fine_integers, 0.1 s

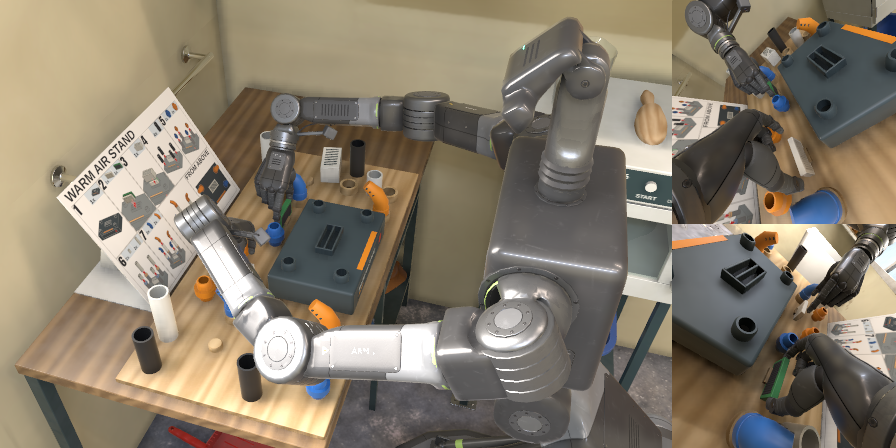R 556 -300 52, 0 0 -100, -1 100 0, 43, tips 15 6 124, 15 85 125, 6 44 72, -10 40 64, -21 39 58. L 554 -77 82, 1 0 -100, -2 100 0, 53, tips 15 0 125, 15 -93 126, 6 -43 74, -10 -40 66, -22 -39 60. Base. Camera 90 770 1009, 23 -72 -65, -95 -31 0
55569,-29969,5156,-181,31410,-59,4345,1516,616,12429,1542,8542,12526,599,4381,7199,-963,3999,6388,-2142,3927,5790,55417,-7667,8216,-366,31357,27,5341,1518,24,12471,1524,-9319,12560,610,-4317,7419,-1012,-4024,6606,-2158,-3917,5994,0,0,0

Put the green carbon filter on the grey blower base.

55561,-29974,5146,-181,31412,-66,2845,1716,3316,12129,1742,5942,12226,599,4381,6899,-963,3999,6088,-2042,4027,5490,55428,-7670,8210,-365,31359,27,5326,1524,16,12473,1528,-9338,12558,611,-4318,7430,-1018,-4023,6606,-2105,-3913,5976,-17,-6,-1
